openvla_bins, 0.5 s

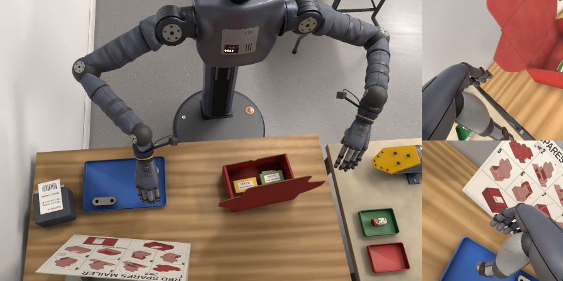R -196 171 1312, 1 51 86, 11 85 -51, 65, tips 16 7 124, 21 87 125, 4 87 125, -13 87 122, -27 89 109. L 452 45 1295, -15 61 78, 37 -70 62, 96, tips 15 12 123, 21 -106 124, 4 -106 125, -13 -106 122, -28 -104 102. Base. Camera 1383, 4 -41 -91

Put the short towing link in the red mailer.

37 142 135 144 128 135 173 128 128 128 128 128 128 128 128 128 128 128 128 128 128 128 128 128 128 128 128 128 255 128 128 128 128 128 128 128 128 128 128 128 128 128 128 128 128 128 128
